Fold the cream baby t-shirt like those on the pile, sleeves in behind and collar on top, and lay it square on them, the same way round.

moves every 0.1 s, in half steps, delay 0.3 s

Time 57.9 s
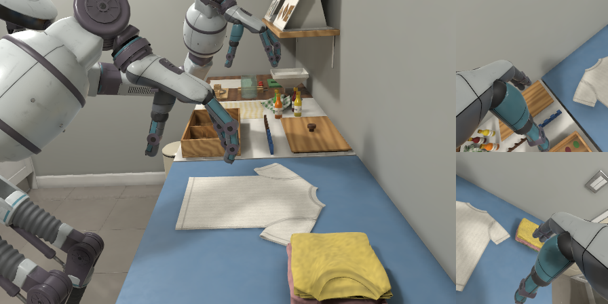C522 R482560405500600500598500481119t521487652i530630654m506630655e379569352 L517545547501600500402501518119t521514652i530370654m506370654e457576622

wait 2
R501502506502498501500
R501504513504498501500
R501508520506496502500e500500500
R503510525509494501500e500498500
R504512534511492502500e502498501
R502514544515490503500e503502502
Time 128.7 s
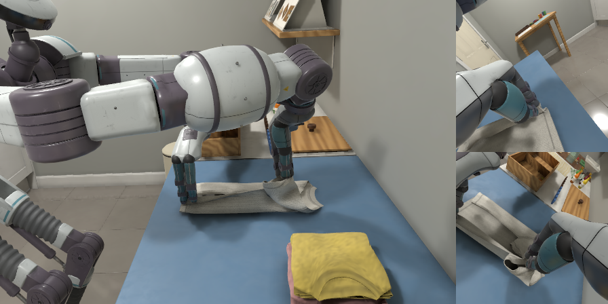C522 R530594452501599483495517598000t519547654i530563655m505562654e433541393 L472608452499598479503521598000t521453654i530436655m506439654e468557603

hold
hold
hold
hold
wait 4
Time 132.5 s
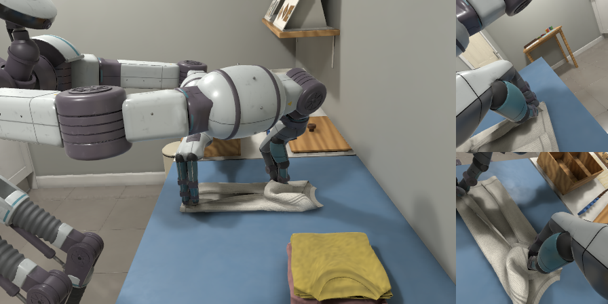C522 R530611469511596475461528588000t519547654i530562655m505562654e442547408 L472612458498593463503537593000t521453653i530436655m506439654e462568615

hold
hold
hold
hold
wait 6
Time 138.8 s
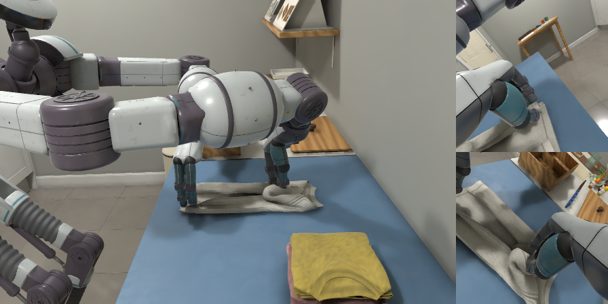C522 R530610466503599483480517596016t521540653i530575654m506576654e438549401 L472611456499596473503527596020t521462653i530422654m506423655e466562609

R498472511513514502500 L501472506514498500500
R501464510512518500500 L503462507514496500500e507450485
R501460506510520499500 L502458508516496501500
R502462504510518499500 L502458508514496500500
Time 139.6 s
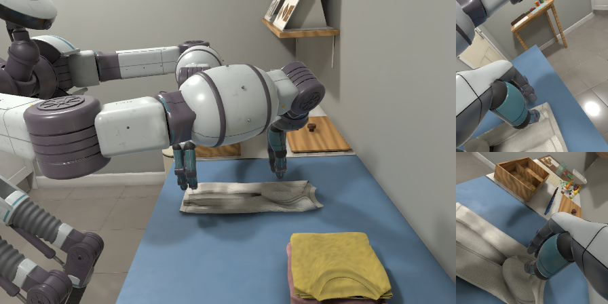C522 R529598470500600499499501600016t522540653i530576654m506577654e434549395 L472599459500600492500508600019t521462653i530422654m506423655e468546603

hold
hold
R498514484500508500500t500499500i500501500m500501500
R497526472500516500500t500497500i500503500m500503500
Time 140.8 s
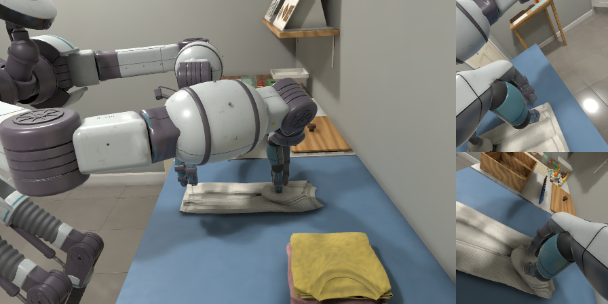C522 R529607463500600500516500599022t521537653i530579654m506580654e429552387 L473599459500600493500507600019t521462653i530422654m506423655e468547603

R500522500500506500500
R500518500
R500502500500504500500
R497484501
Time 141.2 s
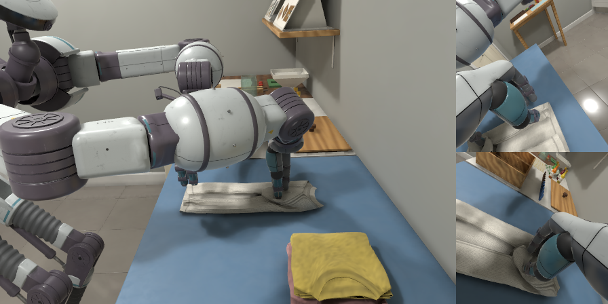C522 R529611463500600500519500598022t521537653i530579654m506580654e428554386 L473599459500600493500507600019t521462653i530422654m506423655e468546603

R497472501
R497468498e498480496
R494464491500504500500e489474488
R489456483500510500500e481472478
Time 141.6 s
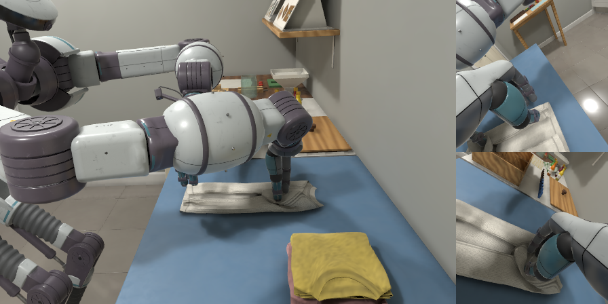C522 R528611463500600500521500598022t521537653i530579654m506579654e428553386 L473599459500600493500507600019t521462653i530422654m506423655e468546603

R486452477500514500500e475472472
R485456479500514500500
R491470485500510500500
hold
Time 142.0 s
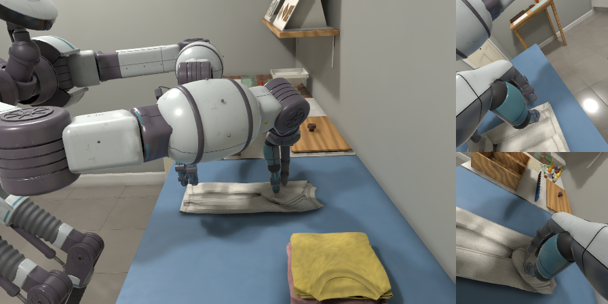C522 R527602461500600500525500597022t521537653i530579654m506579654e424548382 L473599459500600493500507600019t521462653i530422654m506423655e469547603

hold
hold
R493500496502504501500t500498500i500502500m500502500 L501500506499492502500t500503500i500498500m500497500
R483498489503510502500t500494500i500505500m500505500 L500500512499486504500t500506500i500495500m500494500e494490517
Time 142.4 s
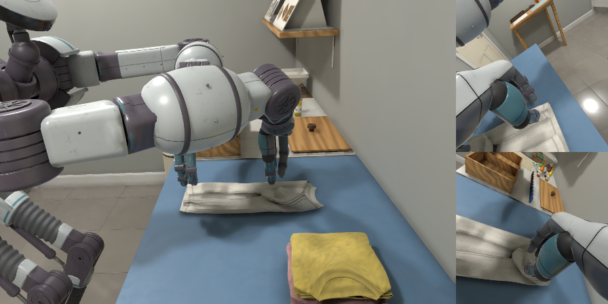C522 R525598459500600500531500595022t521537653i530579654m506579654e422546380 L472599459500600493500507600019t521462653i530422654m506423655e469547603

R477498485502514504500t500494500i500506500m500506500 L500500519499482504500t500508500i500493500m500492500
R475498484504514505500 L501498520499480504500
R473502483504516505500 L500500522498478506500
R473500480505518503500 L501500520497476508500
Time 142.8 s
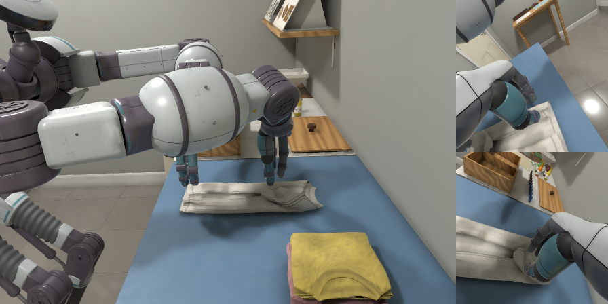C522 R523597457499600501535499594029t521533653i530583654m506583654e419545377 L473599461498600492494507600027t521465653i530419654m506419655e467545606

R468498479504518505500 L502500523498476506500
R464498482506518506500 L501500524500474507500
R460498484506520506500 L500500526500474507500e489494528
R459500483507520504500e452492464 L500502526499472509500e488494526
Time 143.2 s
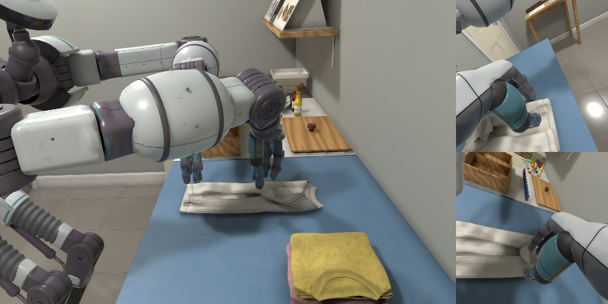C522 R518598454496600504546498589034t521531653i530586654m506586654e412545370 L473599465495599490477508597035t521470653i530415654m506414655e465545611

R454500482505522503500 L500500526497472508500e487498527
R450502485507522504500 L500500526498470506500e487498527
R444502487507524504500 L499502528497470505500
R443502489507526504500 L499502528498470503500
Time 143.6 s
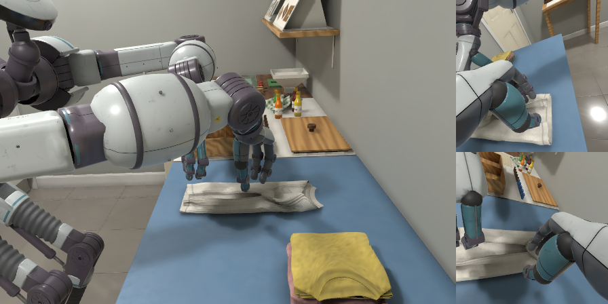C522 R509597450494599509558496582034t521531653i530586654m506586654e402544363 L473599470492599488459507591035t521470653i530415654m506414655e463544617

R440504490505526503500 L499504528498470503500
R439504494505526503500 L498502525498470503500
R440508497508526503500 L496506524497470505500
R442510501508526503500e440494475 L496508521497470505500
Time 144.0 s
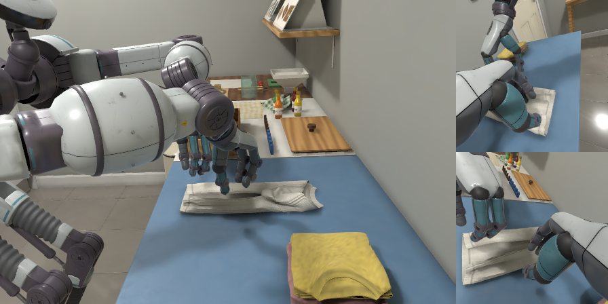C522 R498597448493599514572495570034t521531653i530586654m506586654e390543355 L472599476491598484440508580035t521470653i530415654m506414655e460546623

R448510502508526503500 L498510518498470503500
R453510506506524502500 L498510513498470503500
R459518509503522502500 L499518509499474502500
R466518512502520501500 L499516504500478500500
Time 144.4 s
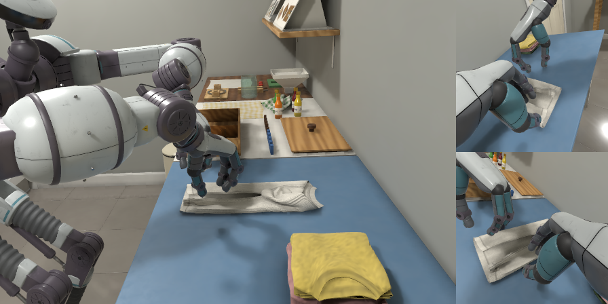C522 R486599447495598520583493555034t521531653i530586654m506586654e377542350 L472600480492597479424507565035t521470653i530415654m506414655e458548626

R472518513502518501500 L499516502500480500500e510506485
R475520513500516500500e487504494 L500518500500480500500
R480520513500516500500e496500499 L501518496500482500500
R485516516500516500500 L502516494502484501500
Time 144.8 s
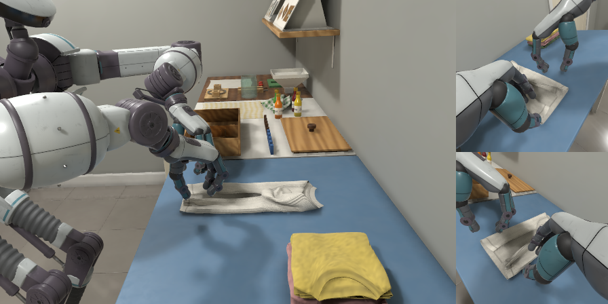C522 R478602450497597524591493541034t521531653i530586654m506586654e371544348 L472603482494597476414507550035t521470653i530415654m506414655e459551625

R487518516502514501500 L502514494500484500500
R487522516500512500500 L499522494500484500500
R491518513500512500500 L500516493500486500500
R493514515500512500500 L500512493500488500500
